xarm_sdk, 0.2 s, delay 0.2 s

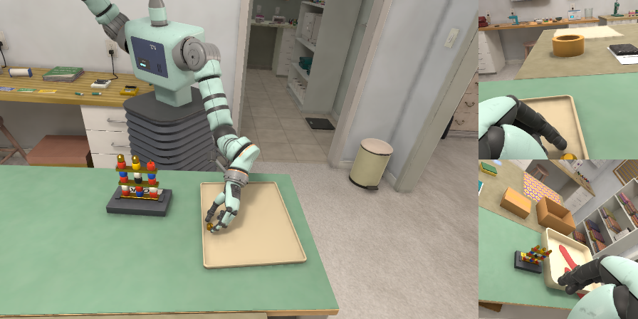R 406 4 474, 0 0 -100, 100 0 0, 81, tips 13 -10 103, 18 89 104, 3 90 105. L 473 627 20, 55 -33 -77, -51 -86 0, 15, tips 12 -20 105, 13 -59 106, 5 -37 62. Base. Camera 882 935 536, -73 -44 -53, -56 82 9
right.set_servo_cartesian([406.0, 4.0, 473.7, 179.9, -0.1, 90.0])
right.set_gripper_position(850)
right.move_thumb(12.6, -10.3, 103.3)
right.move_index(17.8, 89.0, 104.3)
right.move_middle(3.4, 89.6, 105.3)
left.set_servo_cartesian([472.8, 626.7, 20.4, -179.8, -39.9, -31.0])
left.set_gripper_position(155)
left.move_thumb(12.4, -20.5, 104.6)
left.move_index(13.0, -58.5, 105.6)
left.move_middle(5.2, -37.0, 61.8)
base.move(0.0, 0.0, 0.0)

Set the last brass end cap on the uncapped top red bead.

right.set_servo_cartesian([405.6, 4.1, 473.9, 179.9, -0.1, 90.0])
left.set_servo_cartesian([473.1, 626.4, 16.9, -179.7, -40.0, -31.0])
left.set_gripper_position(25)
left.move_thumb(12.0, -28.6, 104.6)
left.move_index(13.1, -48.4, 105.7)
left.move_middle(5.1, -37.1, 62.0)
base.move(-0.1, -0.1, 0.0)
